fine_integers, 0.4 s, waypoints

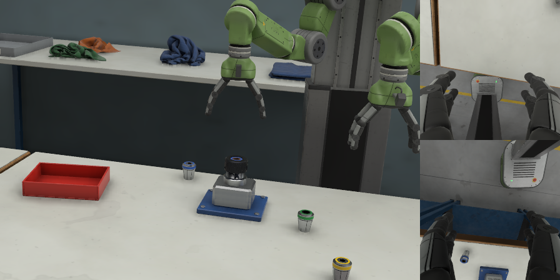R 268 -373 127, 0 0 -100, 0 100 0, 126, tips 18 -74 147, 18 74 147, -18 74 147, -18 -74 147. L 529 -32 139, 0 0 -100, 0 -100 0, 123, tips 18 70 147, 18 -70 147, -18 -70 147, -18 70 147. Base. Camera 1898 -394 544, -95 -3 -30, -4 100 5
26781,-37343,12703,-12,-31393,-27,12610,1842,-7381,14669,1842,7362,14674,-1842,7362,14674,-1842,-7362,14674,52890,-3219,13888,-31401,6,21,12334,1842,6975,14672,1842,-6959,14683,-1842,-6959,14683,-1842,6958,14683,0,0,0

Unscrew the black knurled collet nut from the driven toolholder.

26764,-37342,12705,-6,-31406,-14,12610,1842,-7381,14669,1842,7362,14674,-1842,7362,14674,-1842,-7362,14675,52865,-3169,16576,-31407,-3,12,11295,1842,6660,14677,1842,-6676,14684,-1842,-6676,14684,-1842,6675,14684,0,0,0
